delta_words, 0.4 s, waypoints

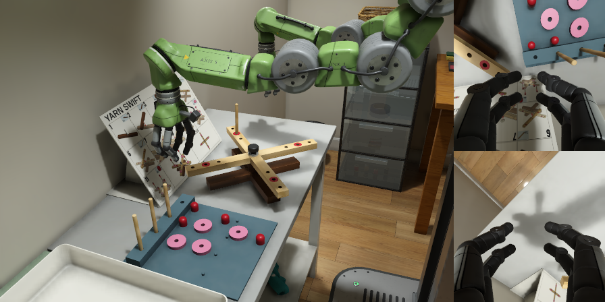R 120 564 1439, 0 100 0, 42 0 -91, 45, tips 19 -30 147, 18 30 147, -18 30 146, -18 -30 146. L -163 526 933, -1 100 2, -58 1 -81, 22, tips 19 19 147, 18 -19 146, -18 -19 146, -18 19 146. Base. Camera 703, -3 49 87, 100 5 0

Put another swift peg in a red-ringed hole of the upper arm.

R right 0 open 1i500500500m500500500r500499500 L left 38 down 10 near 74 tipnear 1 ccw 8 tipright 1 open 1t500500500i500500500m500500500r500500500 B500500500
